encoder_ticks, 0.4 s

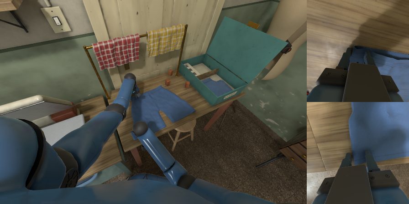R joints -53 13 93 -4 -91 12, 385 166 18, 21 16 -96, 65 -76 1, 44. L joints 7 45 40 -2 -83 33, 683 299 16, 5 3 -100, 65 -76 0, 43. Torso joints 663. Base. Head 12 53. Camera 103 15 782, 59 12 -79, 20 -98 0
1444,2192,3109,2003,1013,2187,44,2131,2564,2508,2030,1105,2426,43,663,0,0,2048,2180,2647

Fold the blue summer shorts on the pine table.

1443,2196,3095,1998,1020,2187,44,2131,2574,2478,2030,1123,2427,43,663,0,0,2048,2180,2646
